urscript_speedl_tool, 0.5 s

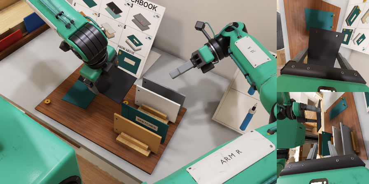R 151 551 549, -81 52 -27, 23 71 66, 36. L -64 589 558, 14 93 34, 51 -36 78, 100. Base. Camera 771, 5 76 65, 100 -7 0

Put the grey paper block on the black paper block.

speedl(in_tool([-0.077, 0.027, -0.048, -0.60, 0.10, -0.38]), a=5) # right
rq_move(171) # right
speedl(in_tool([0.105, -0.006, 0.079, 0.18, -0.21, 0.95]), a=5) # left
rq_move(46) # left
set_base([0.000, 0.000, 0.000])
